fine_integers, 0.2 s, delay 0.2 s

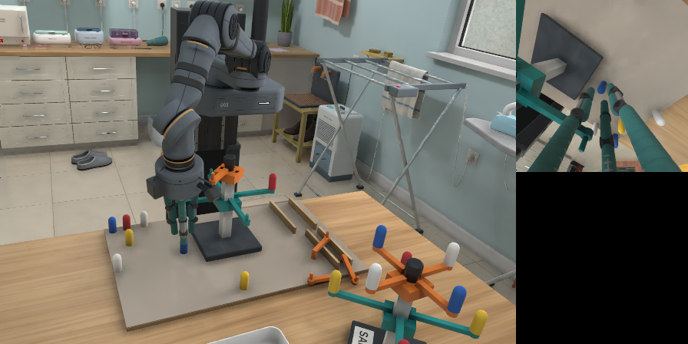R 491 -238 895, -17 10 -98, 96 -21 -19, 30. Base. Camera 1320 -473 1467, -81 40 -43, 41 91 9
49056,-23750,89528,-23018,-18420,1051,3023,0,0,0

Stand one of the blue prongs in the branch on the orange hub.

48669,-23493,87316,-22995,-18389,1175,3024,-4,-15,2
